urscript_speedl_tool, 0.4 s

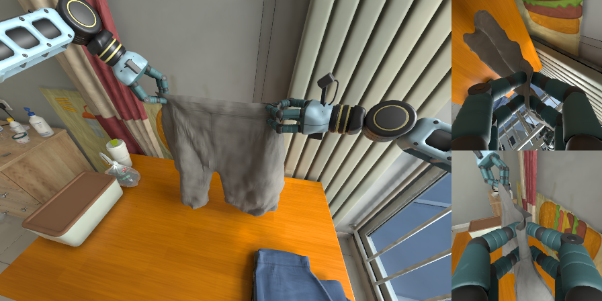R 119 208 394, -81 20 55, 56 1 83, 0, tips 19 -10 129, 19 4 127, -19 7 128, -19 -8 128. L -190 202 487, 52 82 24, 54 -53 65, 0, tips 18 9 129, 19 -7 128, -19 -9 130, -19 7 129. Base. Head 8 40. Camera 749, 0 64 76, 100 0 0

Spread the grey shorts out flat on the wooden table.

speedl(in_tool([0.000, 0.000, 0.000, 0.00, 0.00, 0.00]), a=5) # right
rq_move(255) # right
set_thumb([0.000, 0.000, 0.000]) # right
set_index([0.000, 0.000, 0.000]) # right
set_middle([0.000, 0.000, 0.000]) # right
set_ring([0.000, 0.000, 0.000]) # right
speedl(in_tool([0.000, 0.000, 0.000, 0.00, 0.00, 0.00]), a=5) # left
rq_move(255) # left
set_thumb([0.000, 0.000, 0.000]) # left
set_index([0.000, 0.000, 0.000]) # left
set_middle([0.000, 0.000, 0.000]) # left
set_ring([0.000, 0.000, 0.000]) # left
set_base([0.000, 0.000, 0.000])
set_head([0.00, 0.00])
